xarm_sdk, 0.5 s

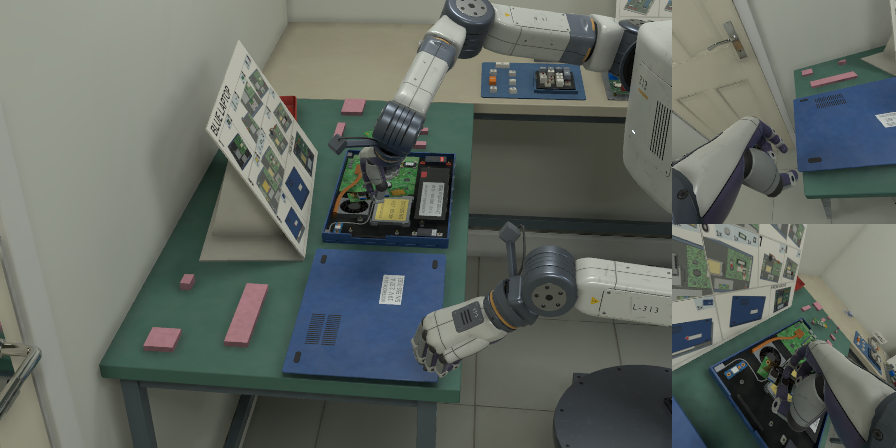R 607 -104 69, 0 -2 -100, 7 -100 2, 3, tips 18 34 106, 19 59 108, 7 45 63, -10 42 56, -22 42 51. L 609 367 72, 8 -34 -94, -100 -1 -8, 16, tips 15 -25 124, 15 -69 125, 6 -43 74, -10 -40 66, -21 -39 59. Base. Camera 896 1365 929, -12 -84 -52, -99 17 -4
right.set_servo_cartesian([607.2, -104.3, 68.7, 178.6, -0.1, 3.8])
right.set_gripper_position(31)
right.move_thumb(18.4, 33.6, 105.8)
right.move_index(19.1, 59.3, 107.9)
right.move_middle(6.7, 44.9, 62.6)
right.move_ring(-10.4, 42.2, 55.7)
right.move_little(-22.1, 42.1, 50.7)
left.set_servo_cartesian([609.1, 367.1, 71.9, -175.0, -20.0, -91.3])
left.set_gripper_position(145)
left.move_thumb(14.9, -24.7, 124.5)
left.move_index(15.4, -68.9, 125.2)
left.move_middle(6.4, -43.3, 73.9)
left.move_ring(-9.8, -40.0, 66.3)
left.move_little(-21.2, -39.3, 59.2)
base.move(0.0, 0.0, 0.0)

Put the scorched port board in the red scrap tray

right.set_servo_cartesian([577.4, -249.5, 76.9, 168.8, -10.3, 22.5])
right.set_gripper_position(0)
right.move_thumb(18.1, 39.9, 102.6)
right.move_index(19.4, 51.4, 103.9)
right.move_middle(6.7, 45.0, 62.6)
right.move_ring(-10.7, 42.4, 55.6)
right.move_little(-21.7, 42.1, 50.6)
left.set_servo_cartesian([608.9, 366.9, 71.9, -175.0, -19.9, -91.3])
left.set_gripper_position(146)
left.move_thumb(15.0, -24.6, 124.5)
left.move_index(15.3, -68.9, 125.2)
left.move_middle(6.3, -43.4, 73.2)
left.move_ring(-9.8, -40.0, 66.4)
left.move_little(-21.5, -39.3, 58.8)
base.move(0.0, 0.1, 0.0)
